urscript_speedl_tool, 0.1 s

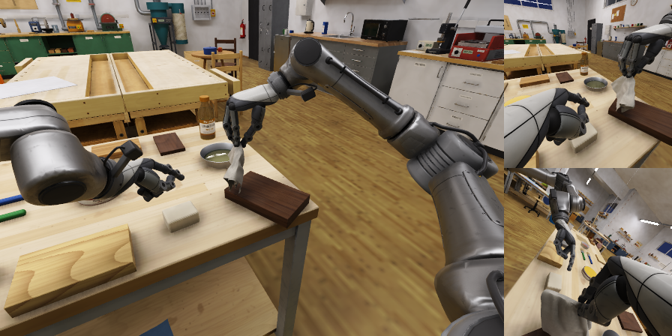R -37 271 567, -27 96 -3, -95 -27 -13, 0, tips 16 34 135, 24 50 134, 6 51 136, -11 51 132. L -158 334 421, 55 82 16, 27 0 -96, 0, tips 27 -85 102, 31 -119 132, 5 -44 70, -11 -40 64. Camera 448, 0 53 85, 100 0 0

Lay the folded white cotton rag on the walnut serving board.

speedl(in_tool([0.027, -0.059, -0.004, -0.09, 0.01, -0.08]), a=5) # right
rq_move(255) # right
set_thumb([0.000, 0.000, 0.000]) # right
set_index([0.000, 0.000, 0.000]) # right
set_middle([0.000, 0.000, 0.000]) # right
set_ring([0.000, 0.000, 0.000]) # right
speedl(in_tool([0.000, 0.000, 0.000, 0.00, 0.00, 0.00]), a=5) # left
rq_move(255) # left
set_thumb([0.000, 0.000, 0.000]) # left
set_index([0.000, 0.000, 0.000]) # left
set_middle([0.000, 0.000, 0.000]) # left
set_ring([0.000, 0.000, 0.000]) # left
